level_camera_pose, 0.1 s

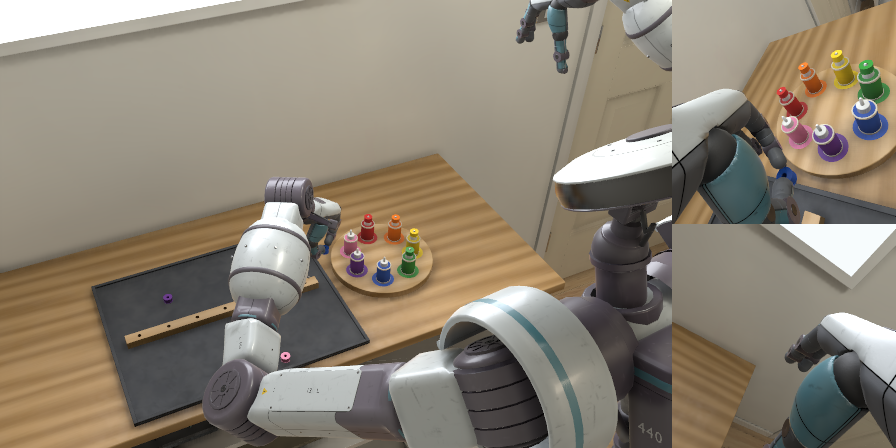R 439 741 1453, 0 100 0, -36 0 93, 119, tips 21 -14 152, 30 130 154, 6 130 155. L -21 1163 1297, -1 100 0, -43 -1 -90, 4, tips 24 -40 133, 27 -73 136, 9 -54 81. Camera 1272, 0 64 77, 100 -1 0
R610685613500600500464500593119t500500500i500500500m500500500 L495791574499600500457499410004t500500500i500500500m500500500

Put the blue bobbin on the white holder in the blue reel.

L509789574500600499456499410000t501496499i500503499
